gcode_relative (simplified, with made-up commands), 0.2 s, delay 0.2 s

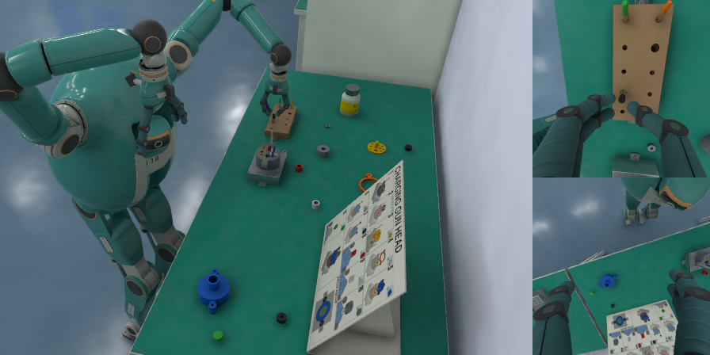R 322 -187 395, 0 0 -100, 0 100 0, 126, tips 0 -75 146, 12 74 147, -12 74 147. L 294 479 79, -9 3 -100, 97 24 -8, 16, tips 0 17 146, 12 -16 147, -12 -17 147. Base. Camera 968 -936 1067, -34 69 -64, 89 46 3

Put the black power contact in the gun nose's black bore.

T2 G91 G1 X0.2 Y0.3 Z-0.4 A0.0 B0.0 C0.0 S16.1
